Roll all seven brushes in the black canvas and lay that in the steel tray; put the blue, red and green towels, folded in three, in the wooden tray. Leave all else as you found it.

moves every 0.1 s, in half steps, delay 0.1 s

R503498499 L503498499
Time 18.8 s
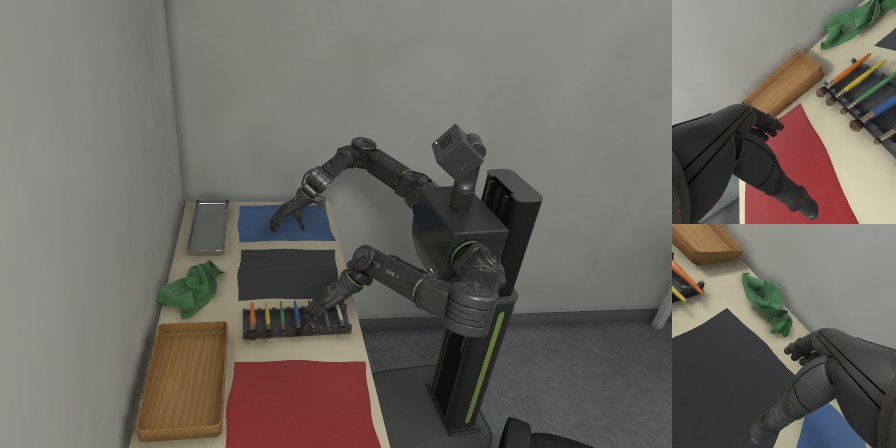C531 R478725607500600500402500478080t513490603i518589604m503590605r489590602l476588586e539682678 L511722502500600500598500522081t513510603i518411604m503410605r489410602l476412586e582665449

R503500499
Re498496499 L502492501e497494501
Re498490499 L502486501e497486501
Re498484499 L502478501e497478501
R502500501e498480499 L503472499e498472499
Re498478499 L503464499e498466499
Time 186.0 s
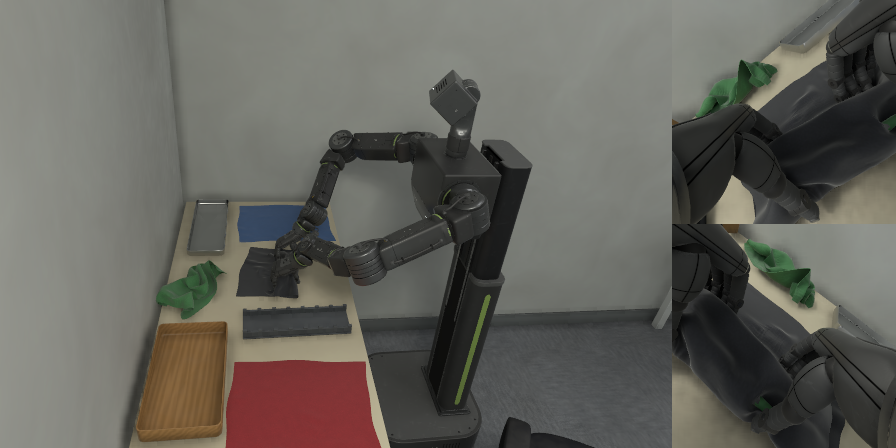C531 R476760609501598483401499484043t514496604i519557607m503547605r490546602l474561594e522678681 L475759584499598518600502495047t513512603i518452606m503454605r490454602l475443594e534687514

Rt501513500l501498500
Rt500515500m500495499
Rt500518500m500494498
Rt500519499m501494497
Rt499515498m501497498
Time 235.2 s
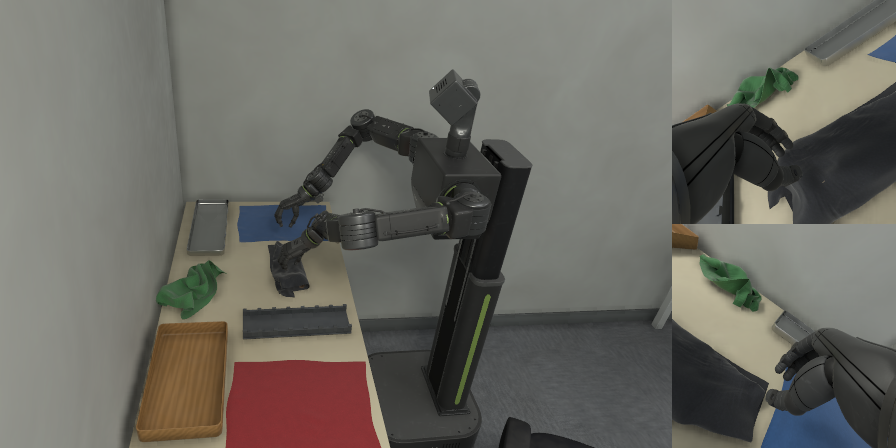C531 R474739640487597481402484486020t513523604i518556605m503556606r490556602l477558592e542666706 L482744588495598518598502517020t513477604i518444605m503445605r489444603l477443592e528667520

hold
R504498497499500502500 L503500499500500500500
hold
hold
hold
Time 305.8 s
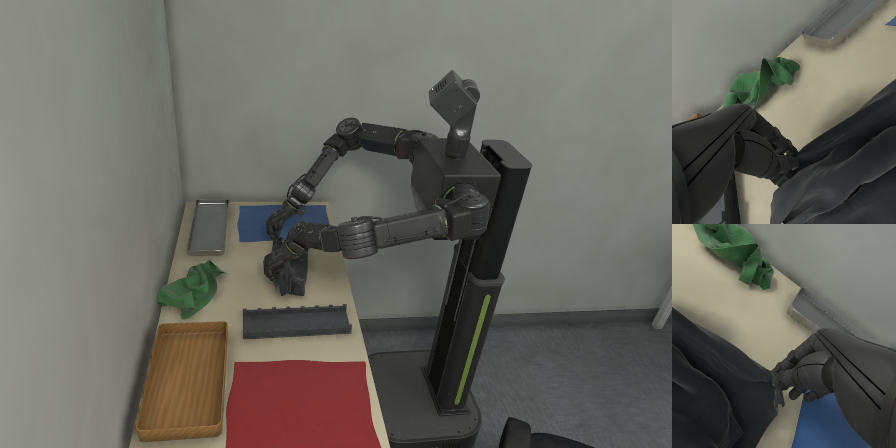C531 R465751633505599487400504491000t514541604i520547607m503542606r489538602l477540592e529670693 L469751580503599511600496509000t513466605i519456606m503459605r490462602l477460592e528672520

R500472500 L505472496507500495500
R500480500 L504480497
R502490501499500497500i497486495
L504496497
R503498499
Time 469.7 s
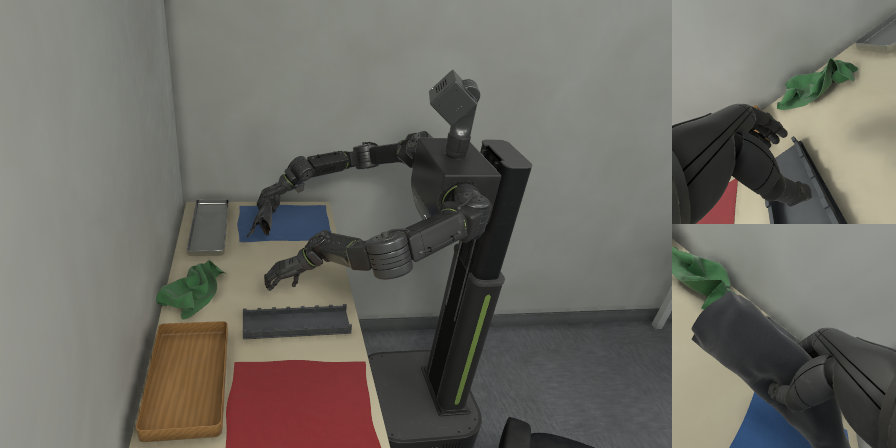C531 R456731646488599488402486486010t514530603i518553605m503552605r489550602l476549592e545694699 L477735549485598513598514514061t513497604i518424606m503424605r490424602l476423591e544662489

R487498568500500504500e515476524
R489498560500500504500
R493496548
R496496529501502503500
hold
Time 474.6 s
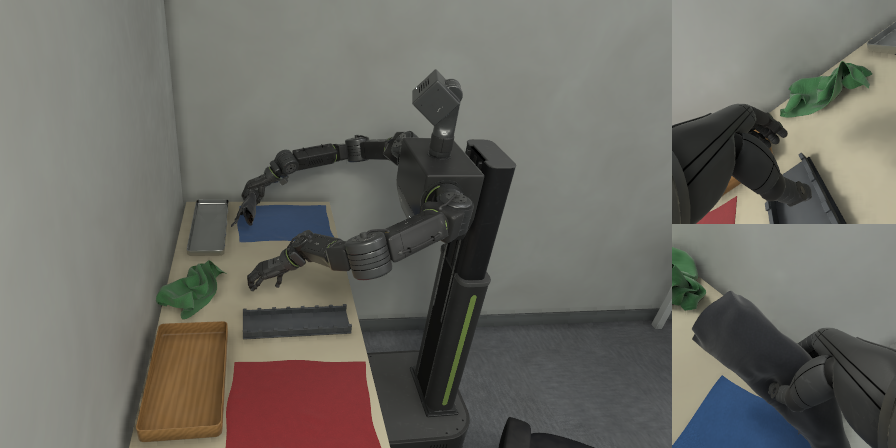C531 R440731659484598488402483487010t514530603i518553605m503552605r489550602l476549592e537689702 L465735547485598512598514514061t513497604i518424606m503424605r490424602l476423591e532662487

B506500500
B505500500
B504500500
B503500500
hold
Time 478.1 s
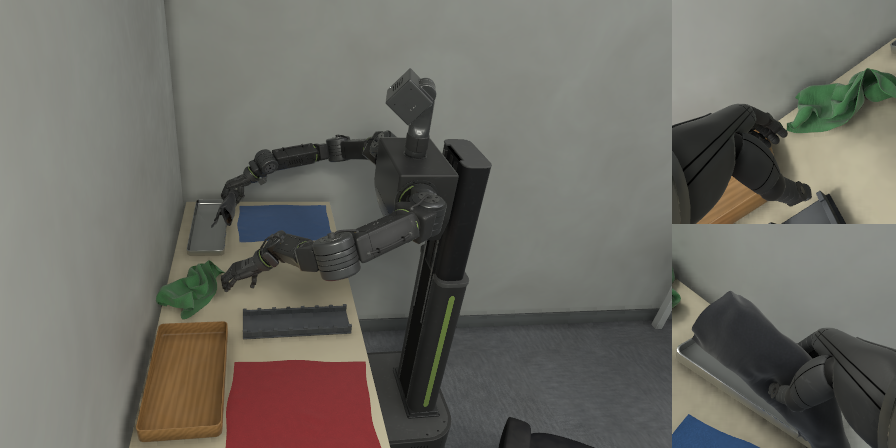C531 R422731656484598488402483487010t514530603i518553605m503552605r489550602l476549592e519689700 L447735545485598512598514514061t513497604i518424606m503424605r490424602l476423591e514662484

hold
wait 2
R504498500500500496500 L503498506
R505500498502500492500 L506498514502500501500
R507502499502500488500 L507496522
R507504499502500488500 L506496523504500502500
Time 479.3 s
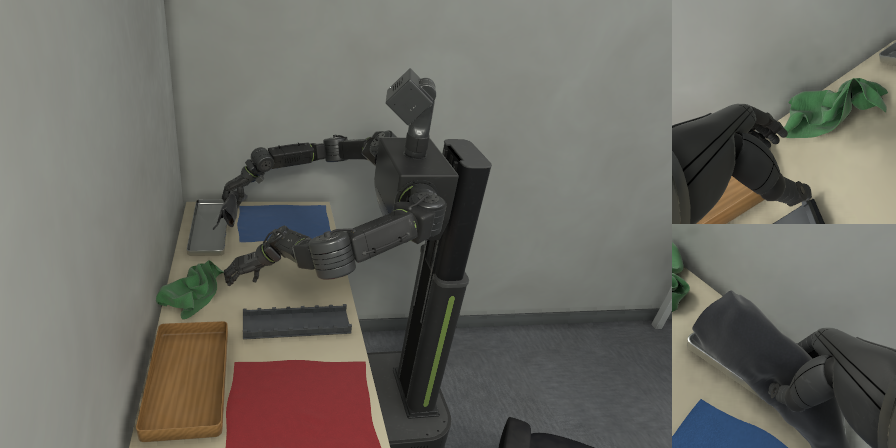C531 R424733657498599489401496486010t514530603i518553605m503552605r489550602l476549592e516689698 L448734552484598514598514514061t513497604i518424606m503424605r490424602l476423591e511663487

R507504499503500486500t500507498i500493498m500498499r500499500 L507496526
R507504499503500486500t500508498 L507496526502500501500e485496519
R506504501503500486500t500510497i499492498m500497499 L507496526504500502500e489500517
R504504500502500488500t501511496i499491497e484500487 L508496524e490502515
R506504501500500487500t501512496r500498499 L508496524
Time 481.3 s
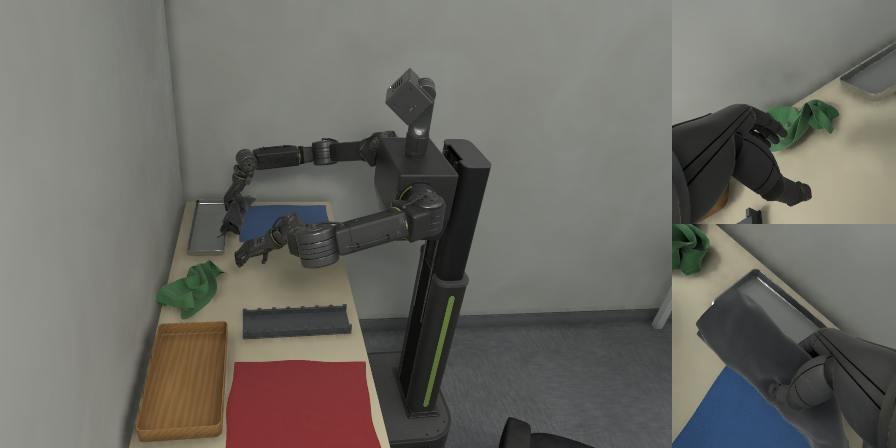C531 R428741658535593495407535487009t514531603i517553605m503552605r489550602l476549592e505689689 L452734575483596521598514514061t513497604i518424606m503424605r490424602l476423591e502667501

R505506498501500489500e484492487 L508500520
L506500514
hold
hold
hold
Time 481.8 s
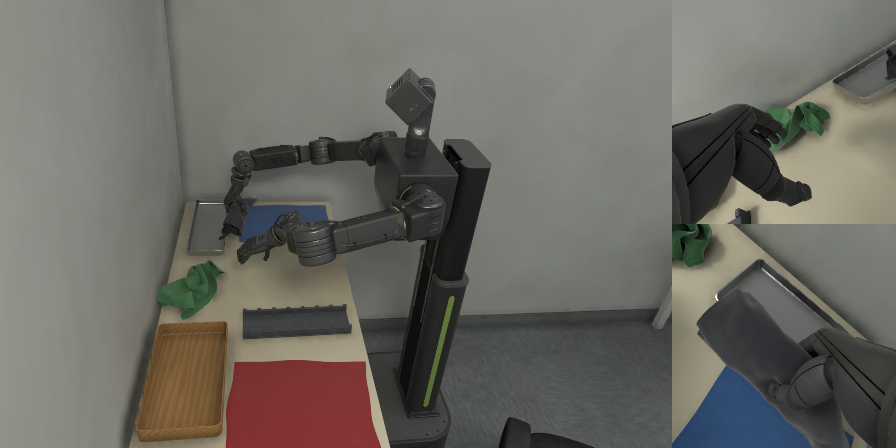C531 R429743658542591495410541487009t514531603i517553605m503552605r489550602l476549592e503687688 L453735580484596522598513514061t513497604i518424606m503424605r490424602l476423591e501668504

hold
hold
L502498496
hold
L502498496
L502498496
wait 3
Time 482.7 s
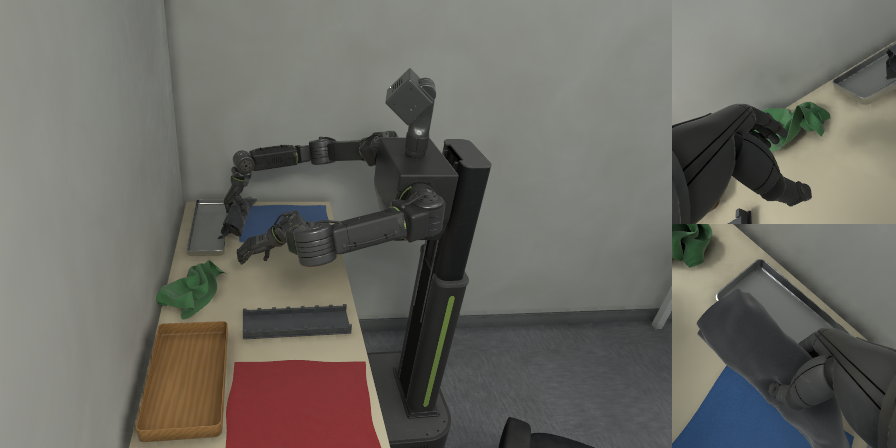C531 R429743658542591495410541487009t514531603i517553605m503552605r489550602l476549592e503687688 L453734579484596522598514514061t513497604i518424606m503424605r490424602l476423591e501668504

hold
hold
hold
hold
hold
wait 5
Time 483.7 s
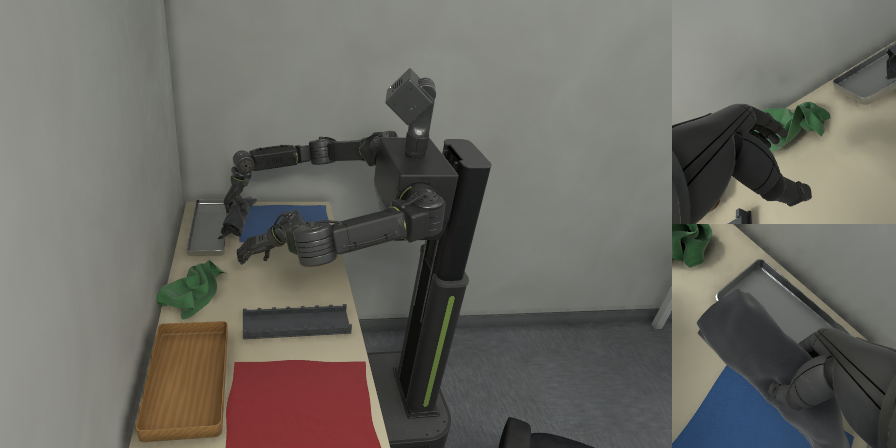C531 R429743658541591495410541487009t514531603i517553605m503552605r489550602l476549592e503687688 L453734579484596522598514514061t513497604i518424606m503424605r490424602l476423591e501668504

hold
hold
hold
hold
hold
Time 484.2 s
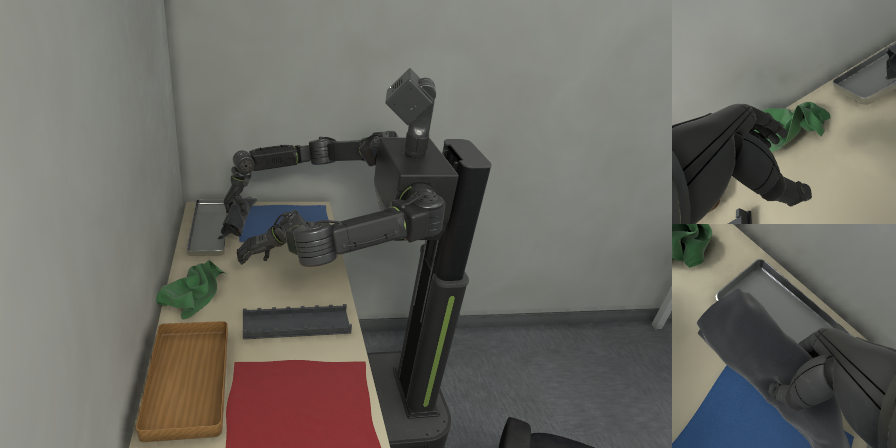C531 R429743658541591495410541487009t514531603i517553605m503552605r489550602l476549592e503687688 L453734579484596522598514514061t513497604i518424606m503424605r490424602l476423591e501668504

hold
hold
hold
hold
hold
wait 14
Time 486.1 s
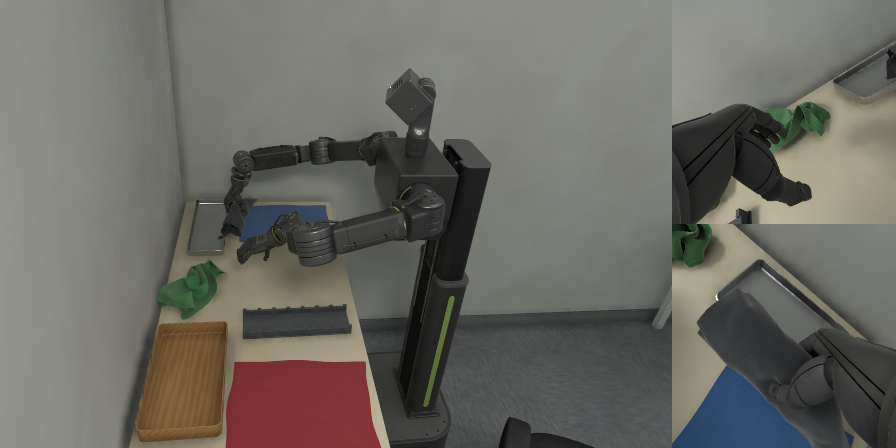C531 R429743658541591495410541487009t514531603i517553605m503552605r489550602l476549592e503687688 L453734579484596522598514514061t513497604i518424606m503424605r490424602l476423591e501668504

hold
hold
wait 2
R501498498
R496504498
R494512499
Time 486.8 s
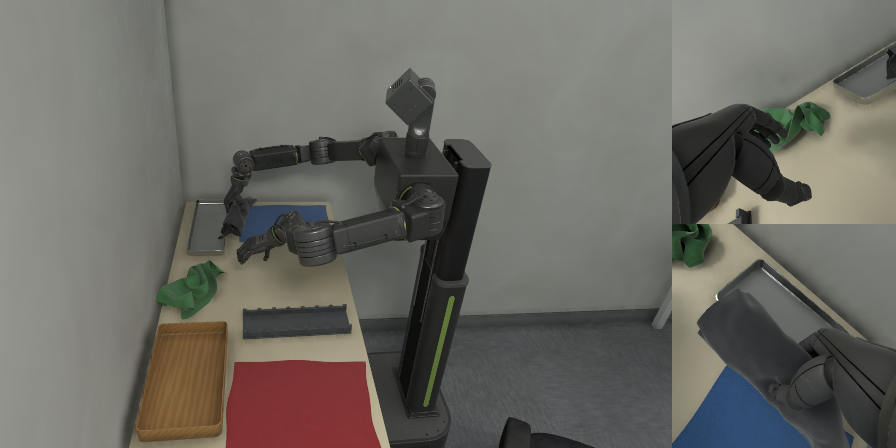C531 R429743658542591495410541487009t514531603i517553605m503552605r489550602l476549592e503687687 L453734579484596522598514514061t513497604i518424606m503424605r490424602l476423591e501668504

R490516497
R490516497
R487512495501498503500
R482508495
R478504495500498504500
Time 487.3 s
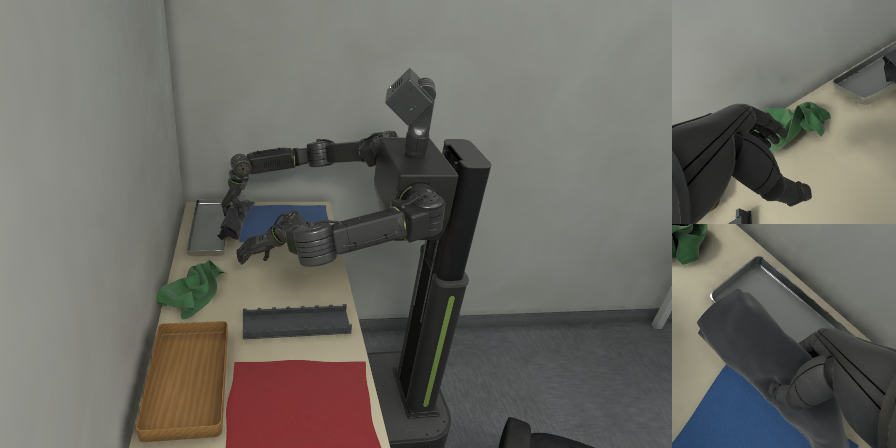C531 R426747657541591495410541487009t514531603i517553605m503552605r489550602l476549592e501689684 L453734579484596522598514514061t513497604i518424606m503424605r490424602l476423591e501668504

R478500495500498504500
R478498495499498506500
R476498494499498506500
R476498494501498507500
R476498494
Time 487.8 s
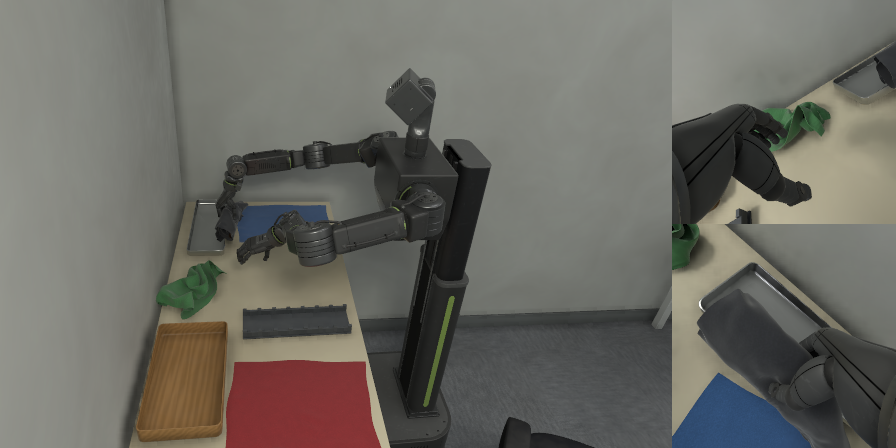C531 R421748657538592495408537485009t514531603i517553605m503552605r489550602l476549592e498689680 L453734579484596522598514514061t513497604i518424606m503424605r490424602l476423591e501668504

R478498495499498506500
R478498495499498506500
R480500496500496509500
R481500497500496509500
R482500495499496511500
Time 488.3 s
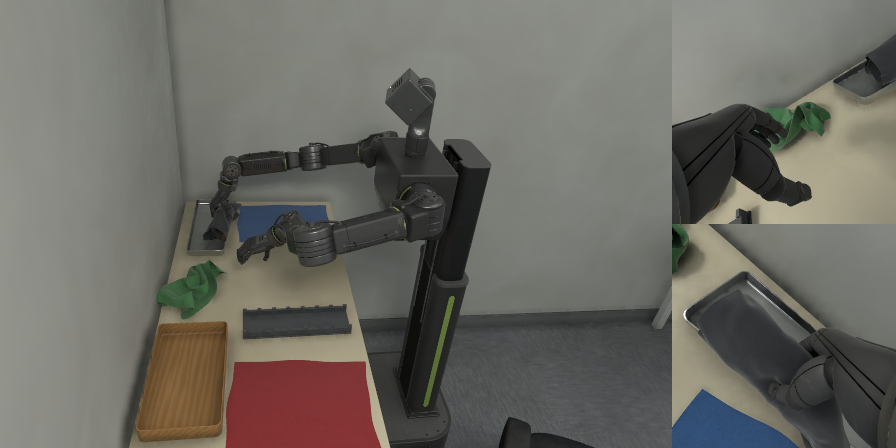C531 R415748656535594495407533484009t514531603i517553605m503552605r489550602l476549592e495689675 L453734579484596522598514514061t513497604i518424606m503424605r490424602l476423591e501668504

R487498495500496509500
R487500495500498509500
R488500496498498508500
R487500495497498510500m500497499
R488498496497496510500
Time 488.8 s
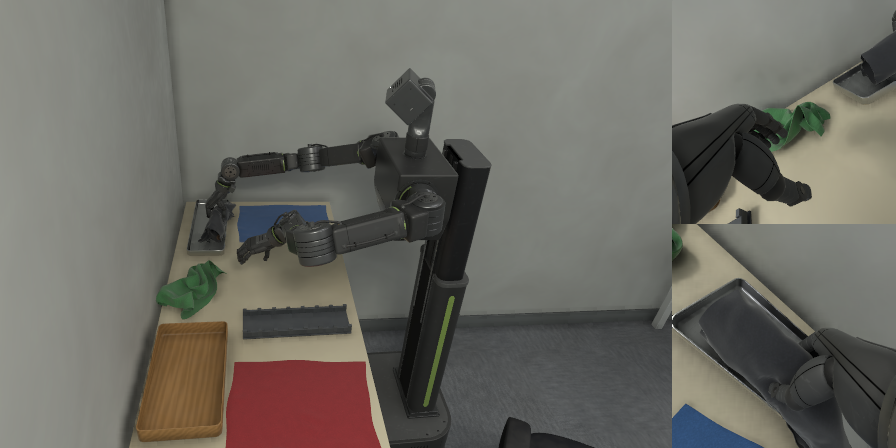C531 R411749655528596495406527481009t514531603i517553605m503552605r489549602l476549592e493689672 L453734579484596522598514514061t513497604i518424606m503424605r490424602l476423591e501668504

R488500496499496511500
R490500497500496509500
R492502498498498508500
R495502497498498508500
R496502495498498508500
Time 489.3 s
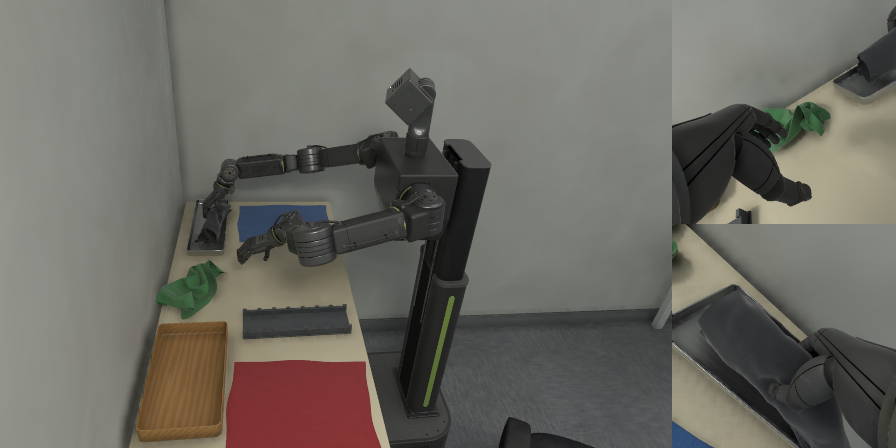C531 R407750655522597494405520478009t514531603i517553605m503552605r489549602l476549592e493690671 L453734579484596522598514514061t513497604i518424606m503424605r490424602l476423591e501668504

R496502495498498508500
R496502498499498506500
R496502498499498506500
R496500498499498506500
R496500498498498508500
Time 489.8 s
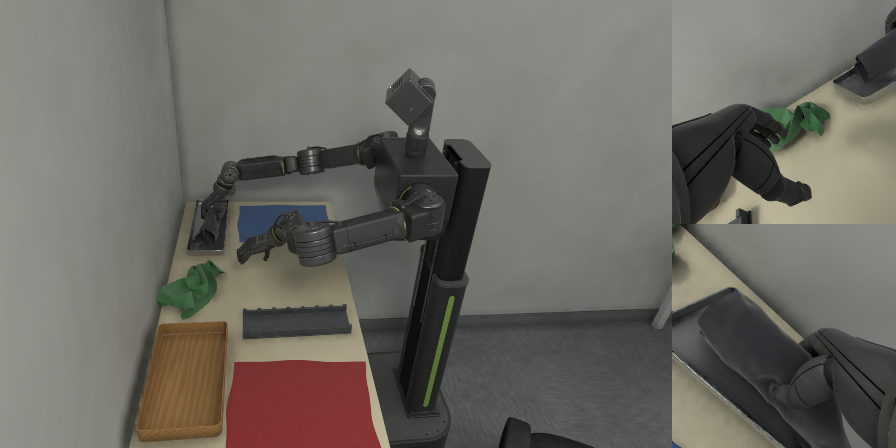C531 R405751655517598493404515476009t514531603i517553605m503552605r489549601l476549592e493691671 L453734579484596522598514514061t513497604i518424606m503424605r490424602l476423591e501668504

R496502498498496508500
R497502496498496508500
R497502496498498508500
R496502498499498506500
R496502498499498506500
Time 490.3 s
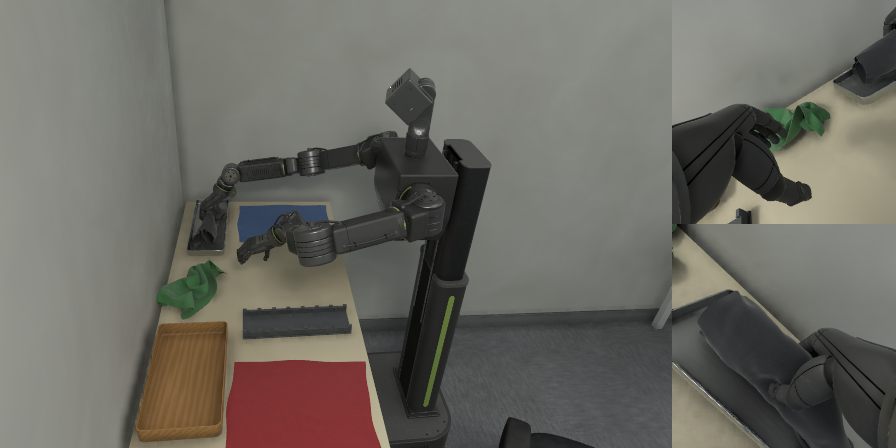C531 R404752654512599492404509474009t514531603i517553605m503552605r489549601l476549592e494692670 L453734579484596522598514514061t513497604i518424606m503424605r490424602l476423591e501668504

R496502498499498506500
hold
R502498496
hold
hold
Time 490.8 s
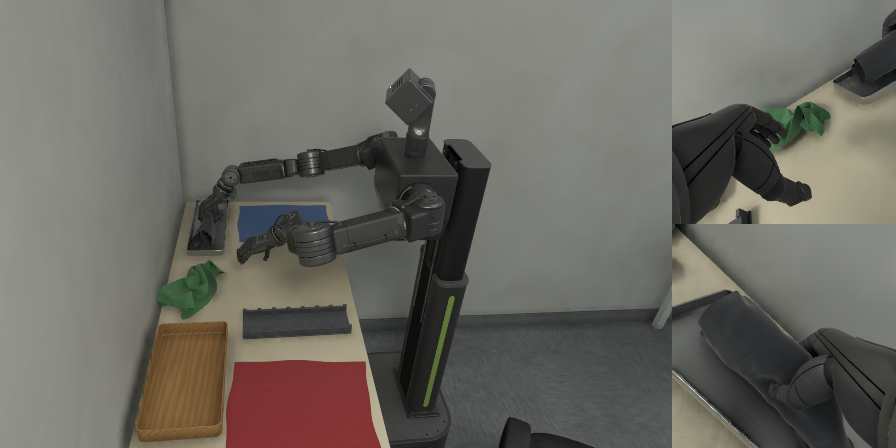C531 R402753654508599491404506473009t514531603i517553605m503551605r489549601l476549592e494693669 L453734579484596522598514514061t513497604i518424606m503424605r490424602l476423591e501668504

hold
hold
R505494496
hold
hold
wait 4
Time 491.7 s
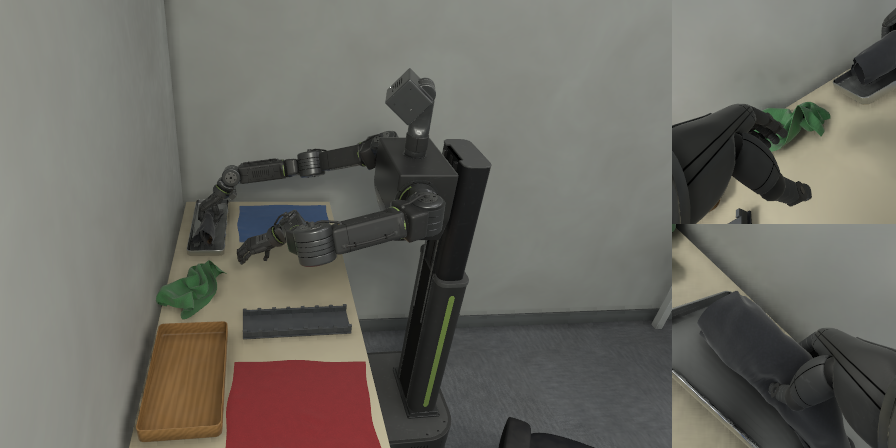C531 R402753654508599491404506473009t514531603i517553605m503551605r489549601l476549592e494693670 L453734579484596522598514514061t513497604i518424606m503424605r490424602l476423591e501668504

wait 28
R507486499501502498500
R510474498501504494500
R513464500503504490500
R513462500504506488500
R516462499505506487500
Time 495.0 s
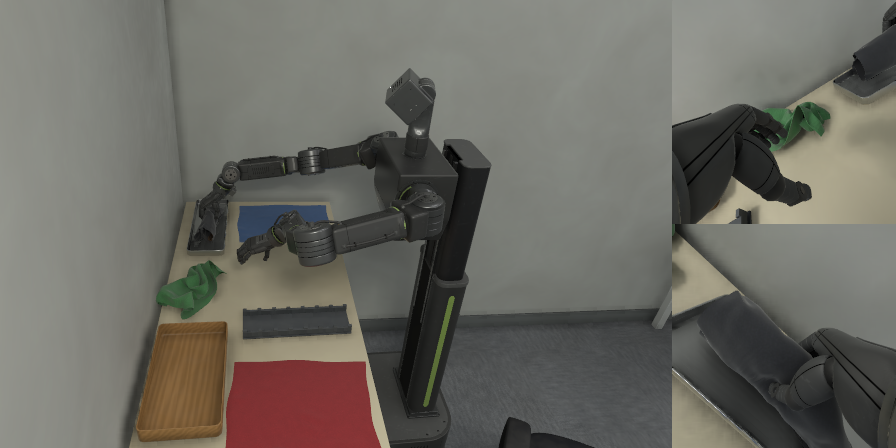C531 R404749654512599492404510475009t514531603i517553605m503551605r489549601l476549592e494692671 L453734579484596522598514514061t513497604i518424606m503424605r490424602l476423591e501668504

R516462499503506486500
R520462501503506486500
R526466502503506486500
R537472503503506486500e506484523
R546476504503506486500
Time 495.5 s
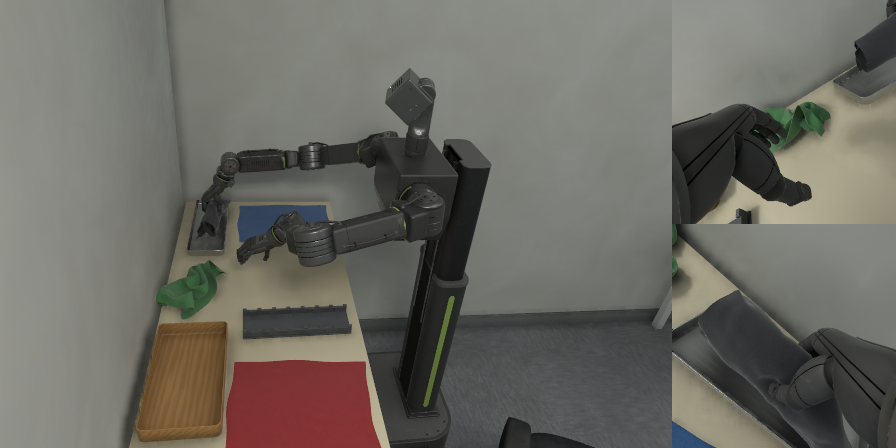C531 R408742654522597494404520480009t514531603i517553605m503551605r489549601l476549592e494688674 L453734579484596522598514514061t513497604i518424606m503424605r490424602l476423591e501668504

R552482505503506486500
R554486506503506486500
R554490506503504486500
R552490505501504485500
R552492505500504487500
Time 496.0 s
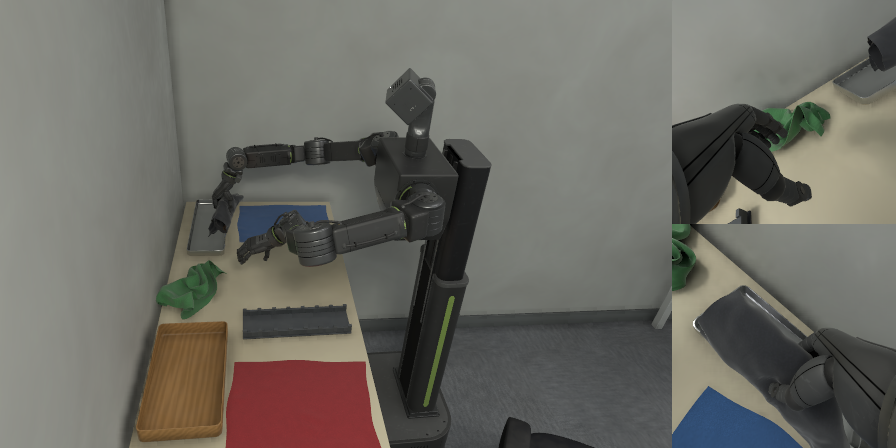C531 R419739656532595495406531485009t514531603i517553605m503551605r489549601l476549592e498686682 L453734579484596522598514514061t513497604i518424606m503424605r490424602l476423591e501668504

R552492505502504488500e519490528
R552494505502502488500e518480530
R551496506502502488500e515476528
R549498505501502489500e516478526
R549502505501500489500e518478525
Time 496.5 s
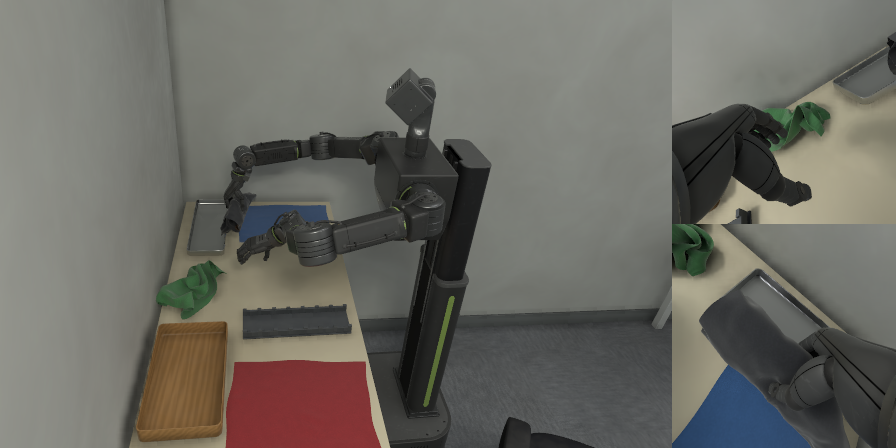C531 R430738658540591495409540487008t514531603i517553605m503551605r489549601l476549592e503683690 L453734579484596522598514514061t513497604i518424606m503424605r490424602l476423591e501668504

R547502505501500489500e516480522
R547504505501500489500e515484519
R539510503e510490515
R529518501501500494500e508500506
R516522499
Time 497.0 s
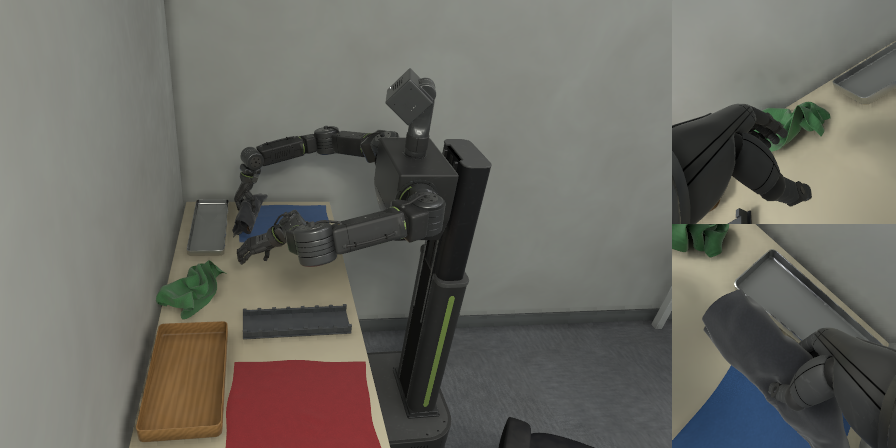C531 R440740659546588496412546488008t514531603i517553605m503551605r489549601l476549592e507679695 L453734579484596522598514514061t513497604i518424606m503424605r490424602l476423591e501668504

R507520499
R503514499
hold
hold
hold
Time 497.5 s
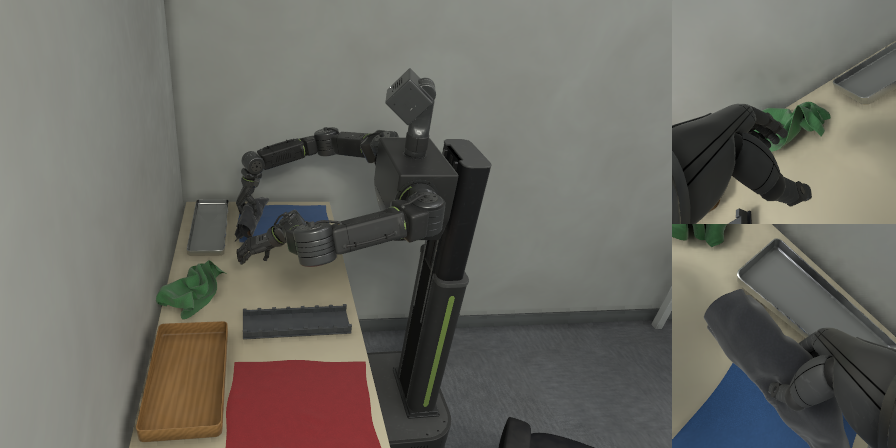C531 R441744659548588496413547488008t514531603i517553605m503551605r489549601l476549592e508681695 L453734579484596522598514514061t513497604i518424606m503424605r490424602l476423591e501668504

hold
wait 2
R501496498
hold
hold
R501498498
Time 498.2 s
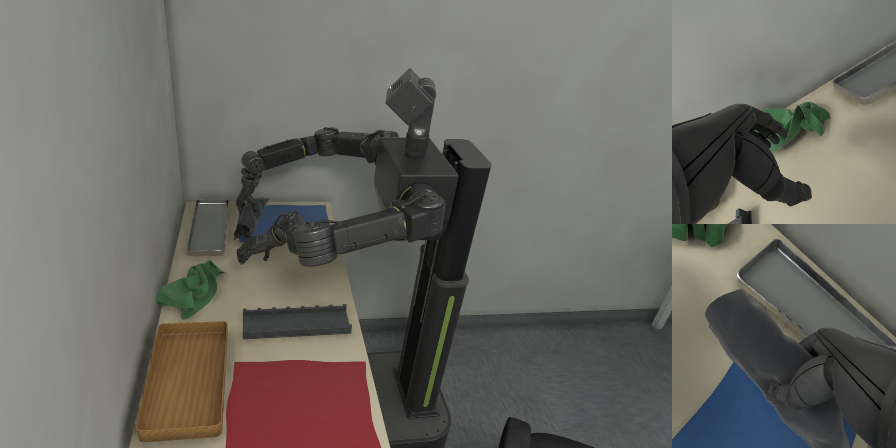C531 R441744659548588496413547488008t514531603i517553605m503551605r489549601l476549592e508681695 L453734579484596522598514514061t513497604i518424606m503424605r490424602l476423591e501668504

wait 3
R493498496
R484500496500498500500
R476502494
R474504493
R473504495501498503500
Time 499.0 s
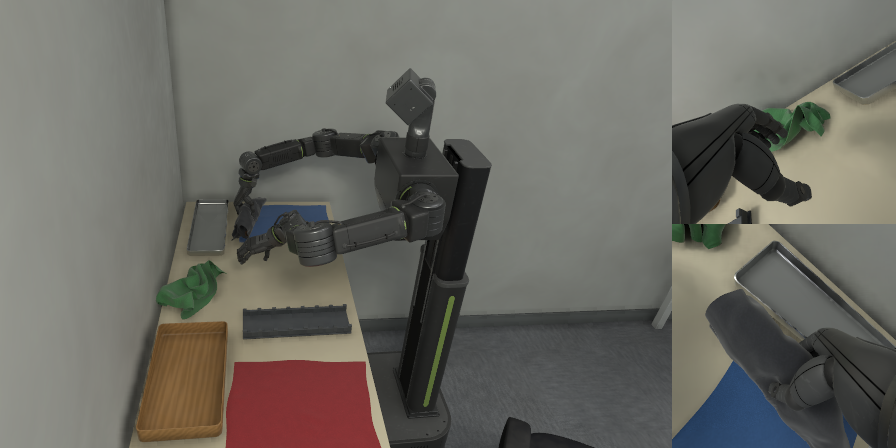C531 R438744659548588496413547487008t514531603i517553605m503551605r489549601l476549592e506681693 L453734579484596522598514514061t513497604i518424606m503424605r490424602l476423591e501668504

R473502495501496503500
R473502495t500508497i500492498
R474502493500496500500t500507498m500498499r501500500
R474502493499496502500t499503499i500495499m500499499
R476502494t500505499i500494499l500499500
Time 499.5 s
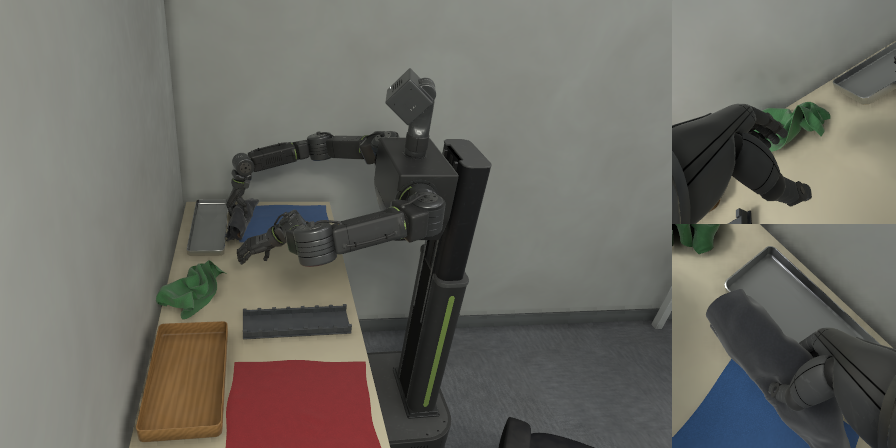C531 R431746658548588497413547485008t514531603i517553605m503551605r489549601l476549592e501683687 L453734579484596522598514514061t513497604i518424606m503424605r490424602l476423591e501668504

R476502494500496504500t500507498i500493498m500498499
R475500496t500508498
R476500494500496504500t500510497i500492498
R476500494500496504500t500511496i500492497m500497499
R476500494499496506500t500512496i500491497
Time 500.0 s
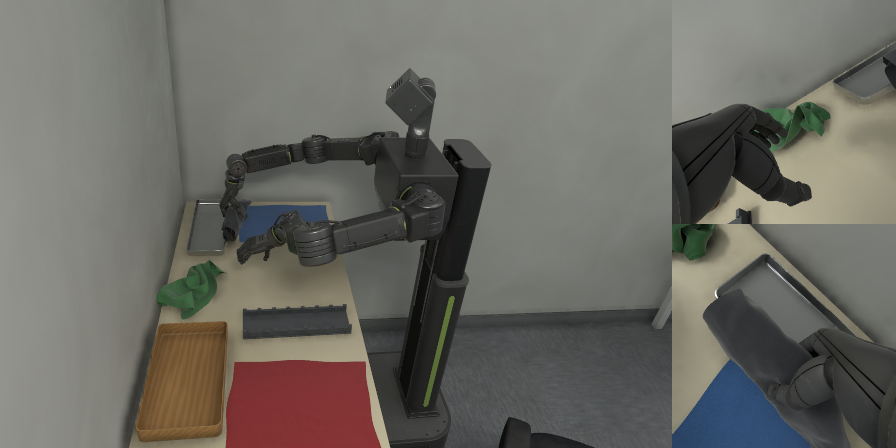C531 R425747657546589498413545482009t514530604i517552606m503551604r490550602l476549592e497684682 L453734579484596522598514514061t513497604i518424606m503424605r490424602l476423591e501668504

R476500494501496507500l501499499
R478500495501496507500
R478500495499496506500
R478500495499494506500
R479500493498494508500
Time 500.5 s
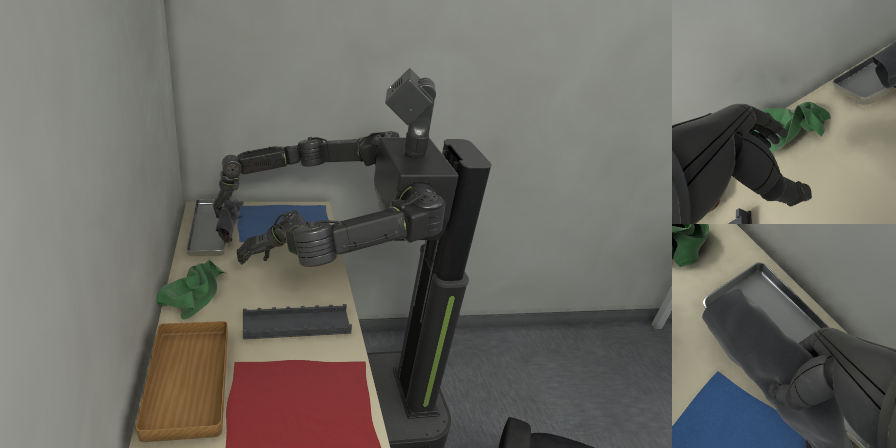C531 R419747656542591499411541479008t514531603i517553605m503551605r490550602l477549592e494684676 L453734579484596522598514514061t513497604i518424606m503424605r490424602l476423591e501668504

R480500494500496509500
R482500495500496509500
R484500496498498508500
R486500497497496510500
R487498495497496510500
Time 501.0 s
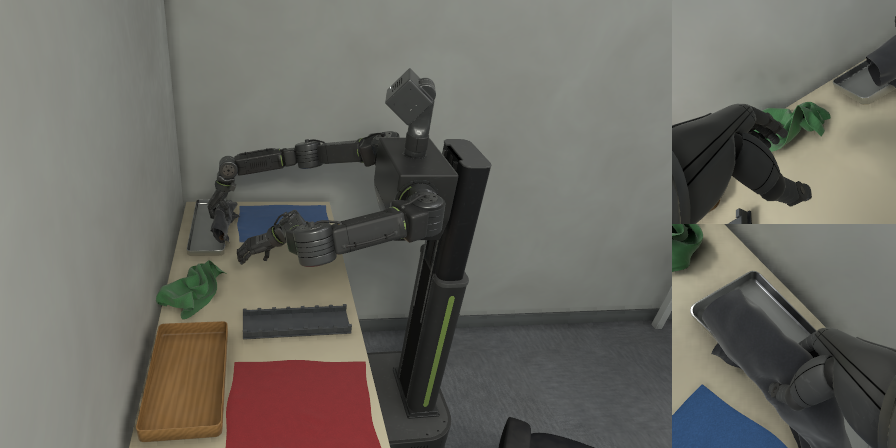C531 R414748656537593499410536476008t514531603i517553605m503551605r490550602l477549592e491685672 L453734579484596522598514514061t513497604i518424606m503424605r490424602l476423591e501668504

R488500496499496511500
R488500496499498511500
R488500496498498508500
R490500497498498508500
R491502495498498508500
